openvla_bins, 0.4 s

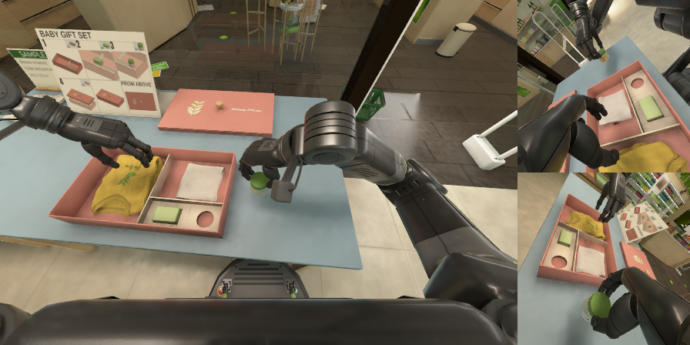R 1 16 430, -1 54 84, -85 -44 28, 40, tips 15 18 124, 23 73 125, 6 74 126, -10 43 56, -22 41 51. L -330 -25 442, 0 54 84, -99 11 -8, 62, tips 15 -9 125, 24 -85 126, 6 -86 125, -10 -40 66, -22 -39 60. Base. Head 0 52. Camera 515, 0 -54 -84

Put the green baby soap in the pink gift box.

82 142 121 125 117 113 68 128 128 128 128 128 128 128 128 128 128 128 128 128 128 128 115 107 138 128 127 125 165 128 128 128 128 128 128 128 128 128 128 128 128 128 128 128 128 128 128 128 128
